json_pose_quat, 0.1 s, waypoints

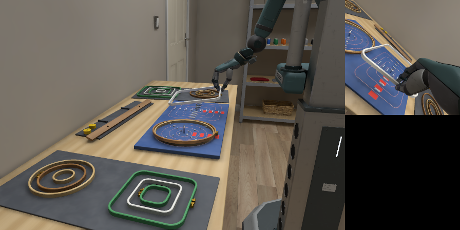R 37 437 119, -2 11 -99, 1 99 11, 0, tips 15 40 124, 22 54 126, 4 55 126. Base. Camera -1110 403 400, 92 20 -34, 21 -98 0
{"arm": {"position": [0.037, 0.437, 0.119], "rotation": [0.012, -0.006, -0.998, -0.053], "gripper": 0.000, "thumb": [0.015, 0.040, 0.124], "index": [0.022, 0.054, 0.126], "middle": [0.004, 0.055, 0.126]}, "base": [0.000, 0.000, 0.000]}

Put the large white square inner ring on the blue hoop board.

{"arm": {"position": [0.041, 0.438, 0.088], "rotation": [0.003, 0.006, -0.999, -0.054], "thumb": [0.017, 0.053, 0.119], "index": [0.020, 0.044, 0.121], "middle": [0.004, 0.048, 0.122]}}
